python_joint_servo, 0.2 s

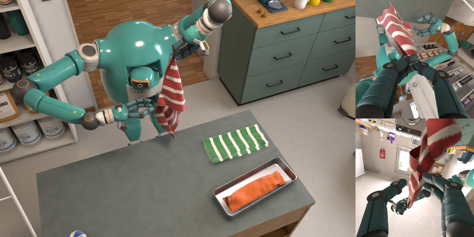R joints 79 80 -73 116 17 37 -34, 409 -58 1178, 3 100 1, -96 3 -29, 32, tips 0 -25 145, 12 24 147, -12 24 147. L joints 143 45 -106 43 -9 115 -39, 404 68 1399, -34 -47 -81, 17 -88 44, 0, tips 0 4 145, 12 -2 147, -12 -3 146. Torso joints 483. Base. Camera 1264 -240 2101, -62 22 -76, 34 94 -1
right.servo_j([1.381, 1.404, -1.277, 2.021, 0.295, 0.644, -0.593])
right.gripper.move(0.032)
right.move_thumb(0.000, -0.025, 0.145)
right.move_index(0.012, 0.024, 0.147)
right.move_middle(-0.012, 0.024, 0.147)
left.servo_j([2.489, 0.782, -1.848, 0.756, -0.152, 2.003, -0.682])
left.gripper.move(0.000)
left.move_thumb(0.000, 0.004, 0.145)
left.move_index(0.012, -0.002, 0.147)
left.move_middle(-0.012, -0.003, 0.146)
torso.move(0.483)
base.move(0.000, 0.000, 0.000)

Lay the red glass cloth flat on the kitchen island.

right.servo_j([1.390, 1.398, -1.278, 2.028, 0.284, 0.627, -0.595])
right.move_middle(-0.012, 0.025, 0.147)
left.move_thumb(0.000, -0.022, 0.129)
left.move_index(0.012, 0.020, 0.135)
left.move_middle(-0.012, 0.018, 0.135)
